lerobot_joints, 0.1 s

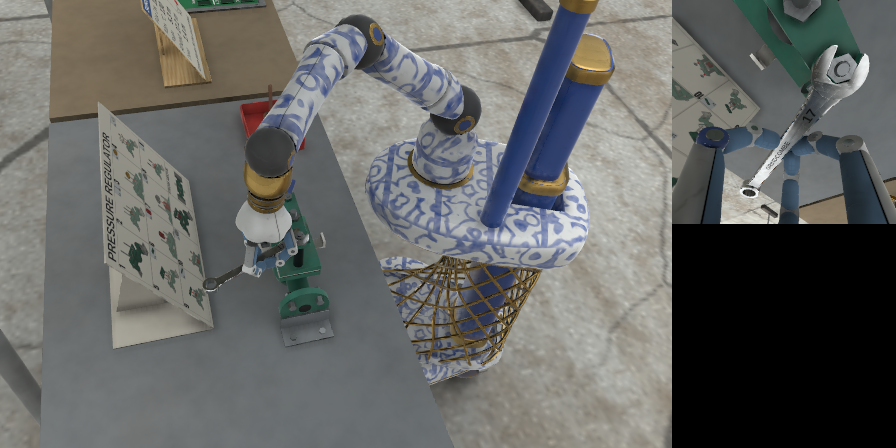R joints -24 47 59 69 -42 79 -58, 392 463 200, 7 7 -100, -72 70 0, 16, tips 0 -14 130, 4 15 133, -9 15 132. Torso joints 529. Base. Camera 222 1095 1063, 4 -65 -76, -99 -14 7
{"j1.pos": -23.7, "j2.pos": 46.6, "j3.pos": 59.2, "j4.pos": 69.2, "j5.pos": -42.0, "j6.pos": 79.4, "j7.pos": -57.7, "grip.pos": 11, "thumb_x.pos": 0.0, "thumb_y.pos": -13.7, "thumb_z.pos": 129.8, "index_x.pos": 4.4, "index_y.pos": 15.3, "index_z.pos": 132.7, "middle_x.pos": -9.0, "middle_y.pos": 15.4, "middle_z.pos": 131.5, "t1.pos": 528.6, "forward.pos": 0.0, "left.pos": 0.0, "turn_left.pos": 0.0}

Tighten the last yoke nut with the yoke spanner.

{"j1.pos": -24.0, "j2.pos": 46.9, "j3.pos": 59.6, "j4.pos": 69.0, "j5.pos": -42.2, "j6.pos": 79.6, "j7.pos": -59.7, "grip.pos": 0, "thumb_x.pos": 0.0, "thumb_y.pos": -12.3, "thumb_z.pos": 128.9, "index_x.pos": -0.3, "index_y.pos": -0.5, "index_z.pos": 125.5, "middle_x.pos": -5.4, "middle_y.pos": 2.8, "middle_z.pos": 126.7, "t1.pos": 528.5, "forward.pos": 0.4, "left.pos": -0.4, "turn_left.pos": -0.1}
